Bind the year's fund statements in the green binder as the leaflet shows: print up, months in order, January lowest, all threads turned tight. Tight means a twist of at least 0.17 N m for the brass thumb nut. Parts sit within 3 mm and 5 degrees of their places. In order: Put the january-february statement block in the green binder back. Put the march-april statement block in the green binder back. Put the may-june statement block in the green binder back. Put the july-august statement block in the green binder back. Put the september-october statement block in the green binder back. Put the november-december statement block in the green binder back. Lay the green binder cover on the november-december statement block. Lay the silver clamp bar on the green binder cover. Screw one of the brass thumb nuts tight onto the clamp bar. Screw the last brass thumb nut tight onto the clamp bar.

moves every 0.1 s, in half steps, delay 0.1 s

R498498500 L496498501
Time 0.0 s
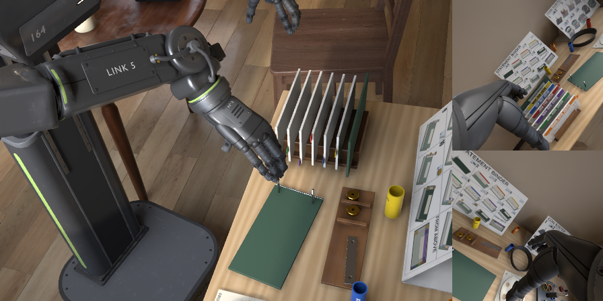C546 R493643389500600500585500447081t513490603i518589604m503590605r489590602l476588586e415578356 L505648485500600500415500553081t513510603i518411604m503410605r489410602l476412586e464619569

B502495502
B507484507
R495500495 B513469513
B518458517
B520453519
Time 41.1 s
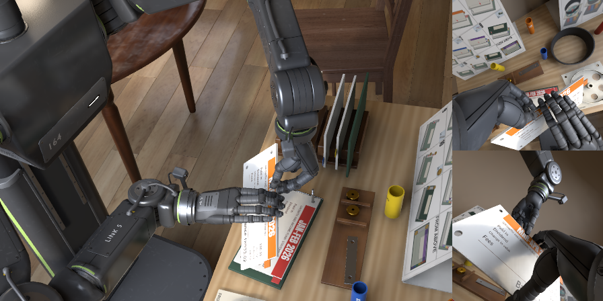C546 R494682391577564502562426475081t513482598i518599598m503600598r489598598l476594582e412654330 L502670395436577498423436497000t514467604i520455605m506456604r491464547l482465543e493601467

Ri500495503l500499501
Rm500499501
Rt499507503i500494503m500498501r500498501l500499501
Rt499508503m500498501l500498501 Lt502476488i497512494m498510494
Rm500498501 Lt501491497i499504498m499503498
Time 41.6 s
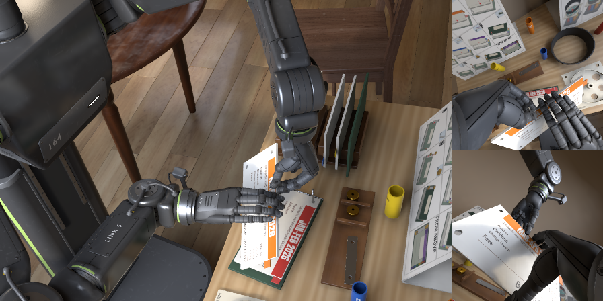C546 R494682391577564502562426475081t513482599i517598599m503598600r489597598l476592583e412654330 L502670395436577498423436497000t514467604i520455605m506456604r491464547l482465543e493601467

Ri500494503 Lt500501500i500499500m501500500
Li500499500m501499500
Lt500502500i500499500m501499500
Lt500502500i500498500m500498500
Lt500504500i500495500m500495500r500501501l500500501
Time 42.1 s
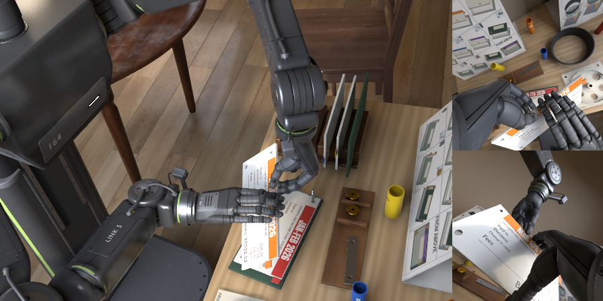C546 R494682391577564502562426475081t513483599i518598599m503598600r489597598l476591583e412654330 L502670395436577498423436497004t514470604i520452606m506454605r491464547l482465543e493601467

Li500495499m500494500r501502503l500500502
Lt499502500i500497500m499494500r500501505l501502504
Lm499498500l500501503
L500496502r500500502l501502503
R501500504501502506500 L514480502r500500502l501501502
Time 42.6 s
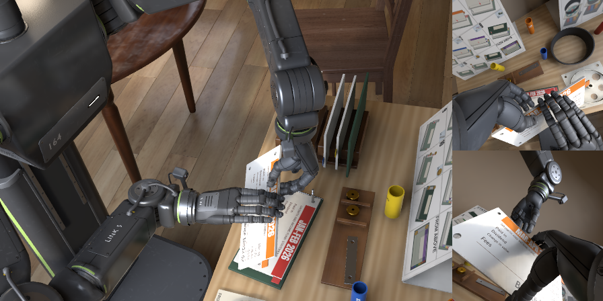C546 R494683391577564502562426475081t513483599i518598599m503598600r489597598l476591583e412654330 L502670395436577498423436497014t513473604i520447606m505447605r491466552l482466547e493601467

R501504510502504514500e507508509 L531464508500500498500l501501502e494486497
R504510516501506524500e512516515 L549460536499504490500r500500502e492470519
R507514521502508530500e515524522 L561470569497508480500r500500502l500500501e495462551
R509516523500510534500e520526528 L563488599494512471500e503474588
R509516525501510536500e524524531 L561504615494514467500
